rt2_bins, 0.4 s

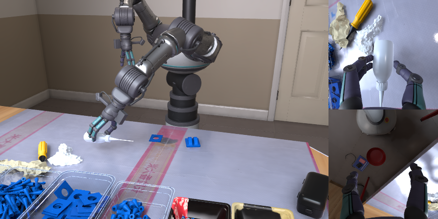R 271 52 870, 0 0 -100, 0 100 0, 83, tips 0 -50 96, 8 49 97, -8 49 97. L 474 353 773, 46 -25 -85, -84 -44 -33, 31, tips 0 21 96, 8 -21 96, -8 -21 97. Camera 666 1063 1124, -44 -82 -36, -88 48 0

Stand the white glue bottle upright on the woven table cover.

0 128 128 128 128 128 128 0 128 128 128 128 128 128 128 128 128 120 115 130 183 119 81 205 128 128 128 128 128 128 128 128 128
